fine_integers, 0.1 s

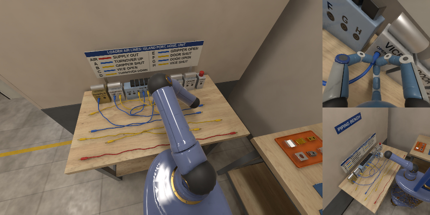R 661 -111 65, 91 15 -38, 20 -98 9, 10, tips 0 -16 133, 7 4 128, -13 8 133. Base. Head -12 52. Camera 14 135 710, 60 -13 -79, -21 -98 0
66080,-11113,6461,-25635,-3341,-17235,1023,0,-1629,13283,660,416,12768,-1282,826,13318,0,0,0,-2092,9068

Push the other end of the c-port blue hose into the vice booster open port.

64750,-11638,8134,-25621,-3357,-17209,1896,0,-2029,13283,1260,816,12968,-1782,1026,13318,5,0,1,-2093,9060
